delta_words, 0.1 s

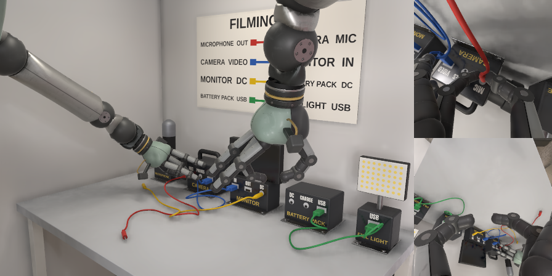R 113 202 629, -3 97 26, -99 1 -14, 24, tips 0 -22 129, 23 103 129, 0 20 130, -23 102 129. L -70 342 1132, 74 64 21, -56 40 73, 3, tips 0 11 143, 23 -79 145, 0 -10 146, -23 -84 143. Base. Camera 395, 0 20 98, 100 0 0

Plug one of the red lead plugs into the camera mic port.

R right 1 tipaway 0 open 1t500500500i500500500m500500500r500500501 L right 9 up 4 away 9 tipaway 1 ccw 1 close 3t500476487i500502501m500538474r500496498 B500500500
